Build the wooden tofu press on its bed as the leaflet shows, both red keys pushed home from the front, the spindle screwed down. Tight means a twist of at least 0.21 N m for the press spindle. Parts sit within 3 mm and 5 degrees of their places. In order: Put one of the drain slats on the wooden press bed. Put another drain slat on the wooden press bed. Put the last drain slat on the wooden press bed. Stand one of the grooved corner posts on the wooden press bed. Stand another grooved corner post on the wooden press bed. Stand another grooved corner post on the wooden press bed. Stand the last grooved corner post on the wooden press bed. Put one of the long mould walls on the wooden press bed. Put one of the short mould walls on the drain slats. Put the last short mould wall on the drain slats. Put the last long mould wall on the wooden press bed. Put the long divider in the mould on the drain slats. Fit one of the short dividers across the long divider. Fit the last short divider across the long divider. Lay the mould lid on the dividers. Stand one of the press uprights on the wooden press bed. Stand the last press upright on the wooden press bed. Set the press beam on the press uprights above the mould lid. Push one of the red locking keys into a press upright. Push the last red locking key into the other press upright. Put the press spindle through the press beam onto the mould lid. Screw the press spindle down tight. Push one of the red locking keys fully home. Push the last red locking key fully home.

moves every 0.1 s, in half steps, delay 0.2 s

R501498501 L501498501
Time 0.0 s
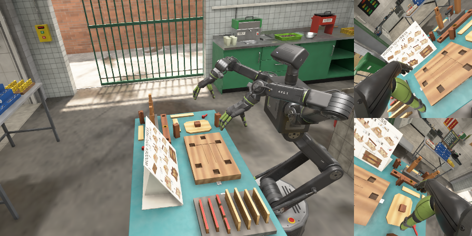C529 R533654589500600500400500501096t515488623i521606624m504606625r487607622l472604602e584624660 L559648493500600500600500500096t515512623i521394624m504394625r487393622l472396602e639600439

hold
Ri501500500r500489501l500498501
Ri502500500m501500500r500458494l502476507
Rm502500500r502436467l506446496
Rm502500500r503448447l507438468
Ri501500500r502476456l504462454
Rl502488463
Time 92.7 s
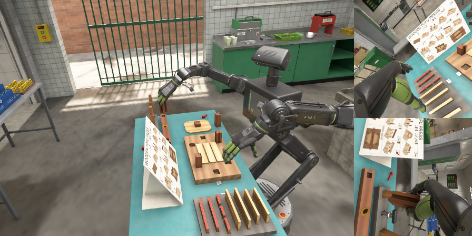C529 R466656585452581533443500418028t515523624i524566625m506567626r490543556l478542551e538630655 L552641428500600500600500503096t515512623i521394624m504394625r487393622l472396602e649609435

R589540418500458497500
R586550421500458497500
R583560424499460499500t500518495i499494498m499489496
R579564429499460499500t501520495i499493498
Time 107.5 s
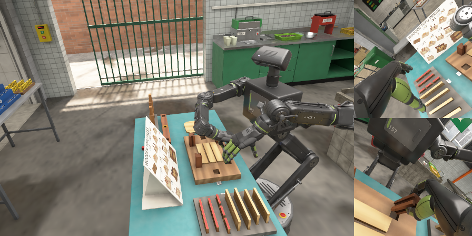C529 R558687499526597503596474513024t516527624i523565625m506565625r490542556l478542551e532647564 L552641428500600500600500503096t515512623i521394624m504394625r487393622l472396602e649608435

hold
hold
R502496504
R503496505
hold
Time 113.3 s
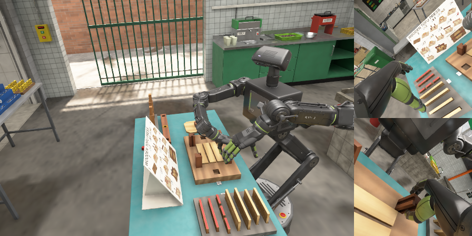C529 R557698500517597482598485512046t515516624i524577625m506577625r490540566l479539559e526652576 L552641427500600500600500503096t515512623i521394624m504394625r487395622l472396602e649609435

Li502500500r502543447l506554461
Lr502515460l505528455
Lr501501486l501504473
Lr500500498l500500491
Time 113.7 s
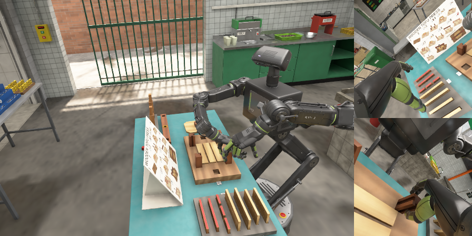C529 R557698500517597482598485512046t515516624i524577625m506577625r490540566l479539559e526652576 L552641427500600500600500503096t515512623i523395624m506394625r489459584l478456590e649609435

R501494501 Lr500500498
R501474501 Ll500500498
R502452504e499472499
R499438510501504501500e495460509 Lr500500498l500500498
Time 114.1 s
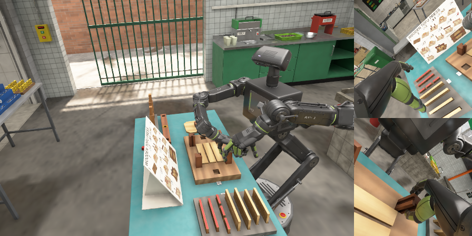C529 R557697500517597482598485512046t515516624i524577625m506577625r490540566l479539559e526652576 L552641427500600500600500503096t515512623i524395624m506394625r490460569l479462563e649609435

R493434517501510501500e490462520 Ll500500498
R478450542501524501500e478472564
R465468570503542503500e470478607
R456482589506552502500e474480629
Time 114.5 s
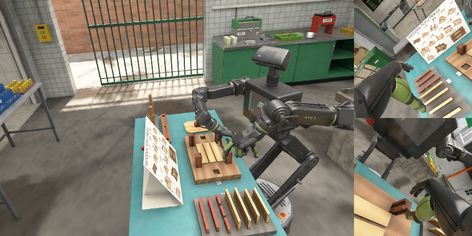C529 R556684502516597482599486507046t515516624i524577625m506577625r490540566l479539559e525645579 L552641427500600500600500503096t515512623i524395624m506394625r490460566l478461561e649609435

R452486594507554504500e487478633
R453484592507554501500e499480630
R454482591507556501500
R452484591507556501500
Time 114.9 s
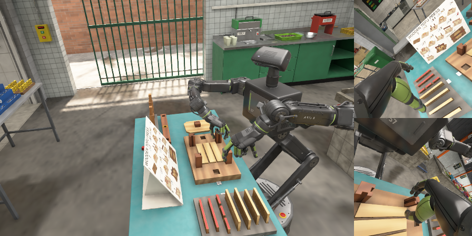C529 R546681521506598482594489469046t515516624i524577625m506577625r490540566l479539559e520640605 L551641428500600500600500503096t515512623i524395624m506394625r490460566l478461560e649609435

R453486589508554499500
R452482591508554499500e539482610
R452484591507554498500e546486602
R452484591507554498500e551490593
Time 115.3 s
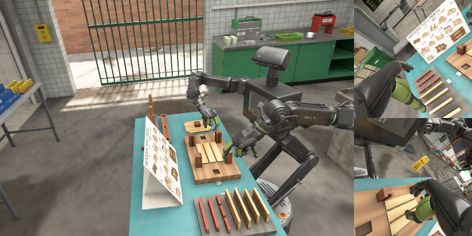C529 R537678538499599486576491436046t515516624i524577625m506577625r490540566l479539559e524637632 L552641427500600500600500503096t515512623i524395624m506394625r490460566l478461560e649609435

R452484591507556498500e556496587
R452484591507556498500e559498579
R452484591508554497500
R453486586507552495500
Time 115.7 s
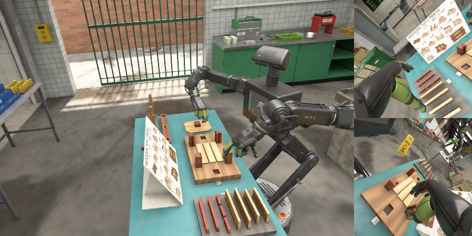C529 R524674560496600492539495408046t515516624i524577625m506577625r490540566l479539559e536635653 L552641427500600500600500503096t515512623i524395624m506394625r490460566l478461560e649609435

R455486581507550495500
R463486569505542497500
R472490556504534498500
R481494539503524497500
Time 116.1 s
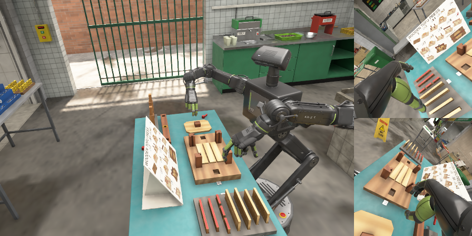C529 R514671578498600498501498400046t515516624i524577625m506577625r490540566l479539559e547637666 L552641428500600500600500503096t515512623i524395624m506394625r490460566l478461560e649609435

R489494522501514499500
R495496509
hold
hold
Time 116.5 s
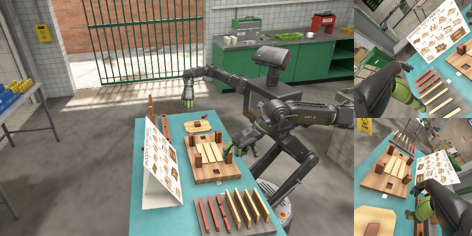C529 R511670585499600500486499401046t515516624i524577625m506577625r490540566l479539559e552638671 L552641428500600500600500503096t515512623i524395624m506394625r490460566l478461560e649609435

R501498501
hold
hold
hold
R501498499
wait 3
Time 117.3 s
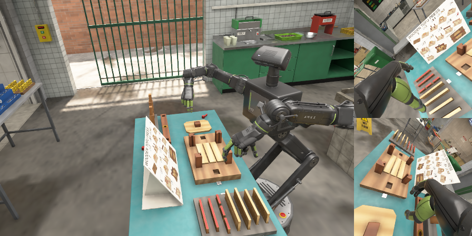C529 R510670585499600500486500401046t515516624i524577625m506577625r490540566l479539559e552638671 L552641428500600500600500503096t515512623i524395624m506394625r490460566l478461560e649609435

L503498500
L511500491500498500500
L523504477499496501500
L539510462497492500500
L554518451497490500500
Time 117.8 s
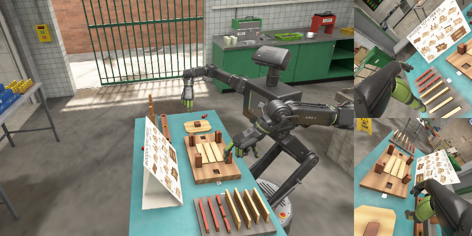C529 R510670585499600500486500401046t515516624i524577625m506577625r490540566l479539559e552638671 L553641426500600500600500504096t515512623i524395624m506394625r490460566l478461560e649609435

L561528447499488501500
L565540445500486500500
L562552448501488499500
L551562457501490499500
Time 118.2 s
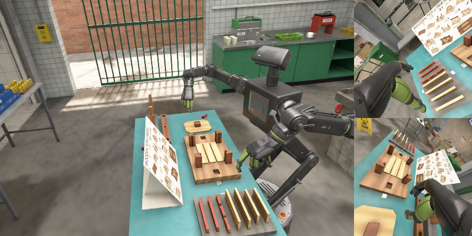C529 R510670585499600500486500401046t515516624i524577625m506577625r490540566l479539559e552638670 L564646415499600498599501512096t515512623i524395624m506394625r490460566l478461560e658618432

L539570471503492497500
L522572485
L503572497503498497500e487598497
L486566509501502499500e467602498
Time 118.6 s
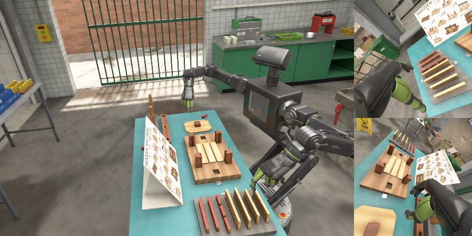C529 R511670585499600500486500401046t515516624i524577625m506577625r490540566l479539559e552638671 L574660407499600500598501519096t515512623i524395624m506394625r490460566l478461560e664639429

L469556520500506500500e455592500
L462546528499506499500e452572503
L459532531499506499500e451560504
L461520529497506500500e451548504
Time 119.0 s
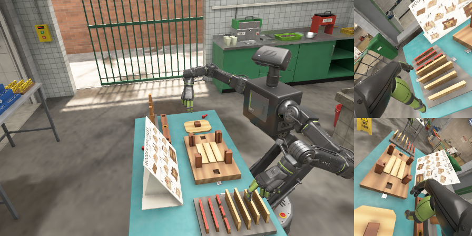C529 R511670585499600500486500401046t515516624i524577625m506577625r490540566l479539559e552638670 L570674408500600501598500517096t515512623i524395624m506394625r490460566l478461560e658660429

R501500501 L467512525499506501500e461536505
L478506518499504501500e472522505
L489500509
L496498504
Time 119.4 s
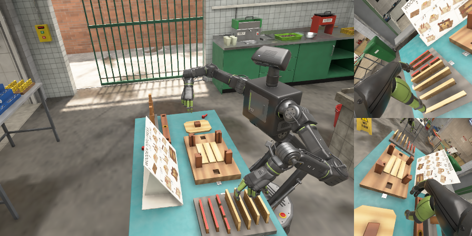C529 R510670585499600500486500401046t515516624i524577625m506577625r490540566l479539559e552638670 L563678413500600500599500514096t515512623i524395624m506394625r490460566l478461560e648671430

hold
hold
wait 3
L504496501
hold
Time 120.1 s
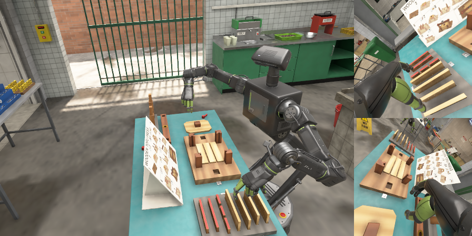C529 R510670585499600500486500401046t515516624i524577625m506577625r490540566l479539559e552638671 L561679415500600500599500513096t515512623i524395624m506394625r490460566l478461560e646672430

hold
hold
L490486505t500491501i500512501m500509500
L476482508t500488501i500515501m500512500
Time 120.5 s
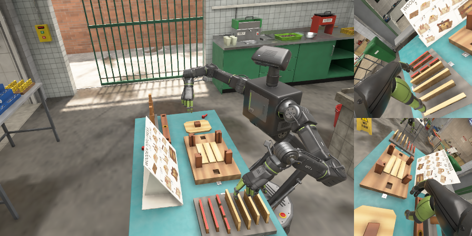C529 R511670585499600500486500401046t515516624i524577625m506577625r490540566l479539559e552638671 L562679415500600500599500513096t515512623i524395624m506394625r490460566l478461560e647672430

L453514517t500487501i500513500m500512500
L435550525t500488500i500511500m500512500
L439562523500502500500t500487500i500512500m500512500
L457554515t500488500i500512500m500512500
